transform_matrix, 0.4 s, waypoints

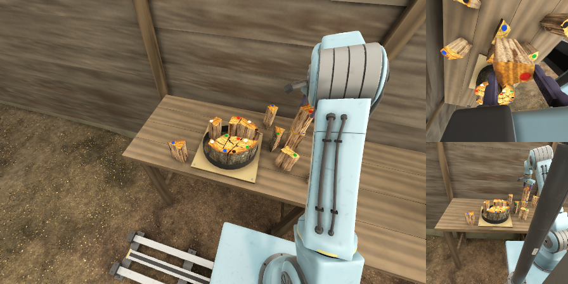R 637 14 270, 0 0 -100, -80 -59 0, 53. Base. Camera 12 205 733, 59 17 -79, 27 -96 0
matrix: 0.594 -0.805 0.002 0.637 -0.805 -0.594 -0.003 0.014 0.003 0.000 -1.000 0.270; gripper: 0.053
base: 0.000 0.000 0.000

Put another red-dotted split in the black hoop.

matrix: 0.837 -0.547 0.004 0.603 -0.547 -0.837 -0.004 0.150 0.006 0.001 -1.000 0.268; gripper: 0.043
